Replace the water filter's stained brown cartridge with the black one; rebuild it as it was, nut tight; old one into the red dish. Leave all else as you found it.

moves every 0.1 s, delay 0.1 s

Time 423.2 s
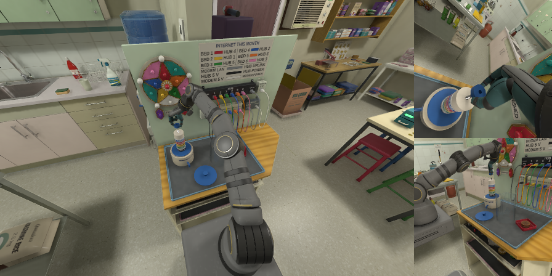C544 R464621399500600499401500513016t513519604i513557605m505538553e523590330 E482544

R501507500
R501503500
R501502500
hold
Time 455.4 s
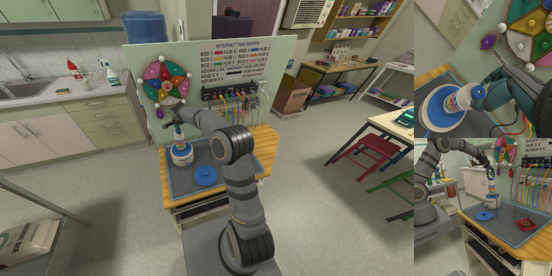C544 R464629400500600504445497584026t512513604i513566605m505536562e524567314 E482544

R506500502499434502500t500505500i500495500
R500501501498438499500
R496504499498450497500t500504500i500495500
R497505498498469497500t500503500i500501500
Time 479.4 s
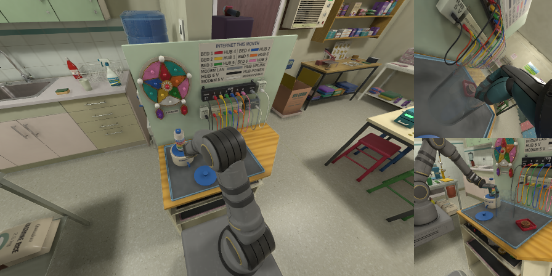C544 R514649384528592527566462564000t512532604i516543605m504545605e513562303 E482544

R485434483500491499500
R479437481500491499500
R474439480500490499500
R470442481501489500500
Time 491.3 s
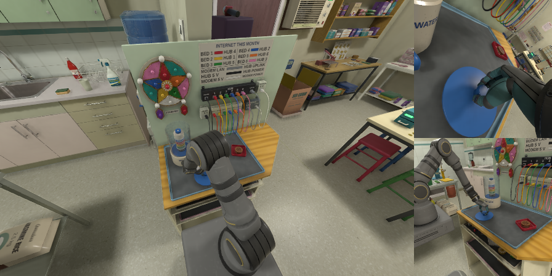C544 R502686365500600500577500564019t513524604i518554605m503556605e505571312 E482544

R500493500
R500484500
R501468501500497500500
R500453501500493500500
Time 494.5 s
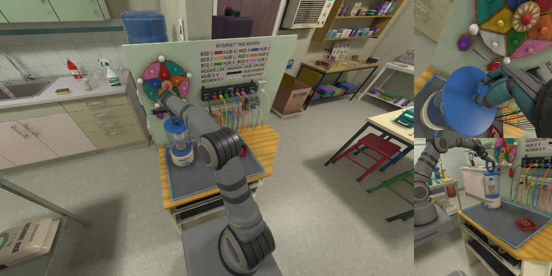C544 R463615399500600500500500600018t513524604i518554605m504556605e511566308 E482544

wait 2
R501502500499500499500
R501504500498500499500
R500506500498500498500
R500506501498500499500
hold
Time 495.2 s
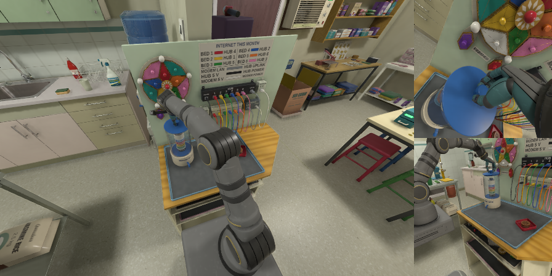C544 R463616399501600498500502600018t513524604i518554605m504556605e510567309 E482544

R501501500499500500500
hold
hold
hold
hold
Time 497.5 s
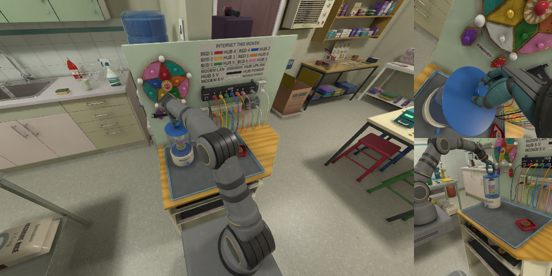C544 R463620399502600497500503600024t513521604i518557605m504558605e510567310 E482544

R501497501t500486500i500514500m500513500
R501487500t500483500i499518500m500517500
R503477497t500482500i499518500m500518500
R510472483t500482499i499515500m500518500
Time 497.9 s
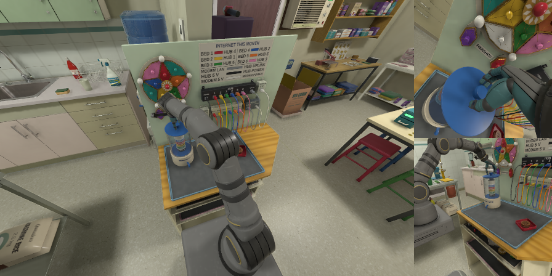C544 R463618399501600497500503600055t513506605i518573605m504574606e510567309 E482544

R518473467t500487499i500513499m500513500
R526481452
R530488446t500497499
R527495452
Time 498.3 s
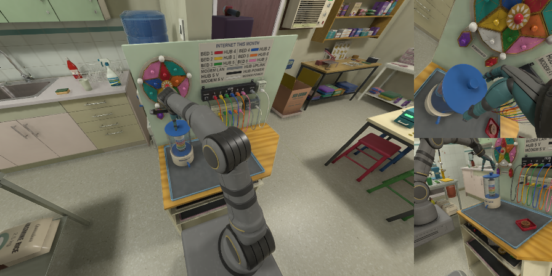C544 R469610388501600498500502600081t513490603i518589604m503589606e518557296 E482544

R521497462
R513499478
hold
hold
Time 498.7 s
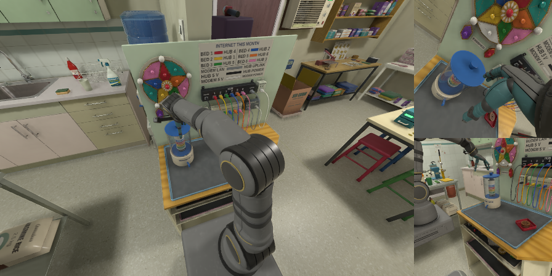C544 R476609376501600498500502600081t513489603i518589604m503590606e522553286 E482544

hold
hold
hold
hold
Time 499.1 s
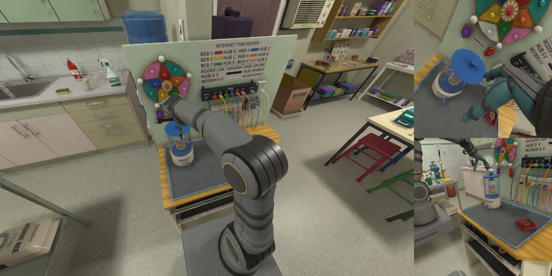C544 R476609375501600497500503600081t513489603i518589604m503590606e523553286 E482544

hold
hold
hold
hold
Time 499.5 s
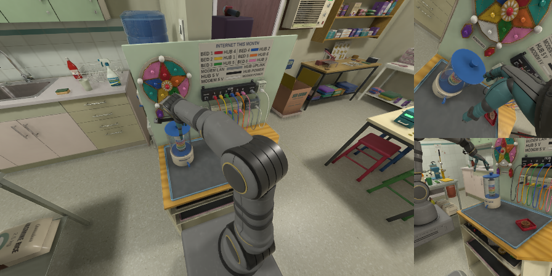C544 R476609375501600497500503600081t513489603i518589604m503590606e522553286 E482544

hold
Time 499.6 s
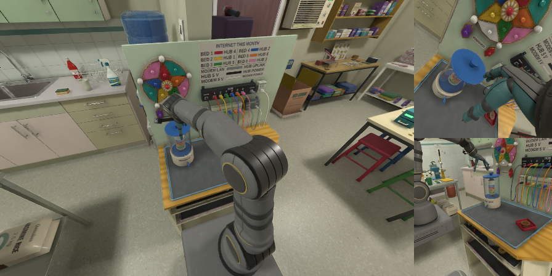C544 R476609375501600497500503600081t513489603i518589604m503590606e522553286 E482544

hold
hold
hold
hold
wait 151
done
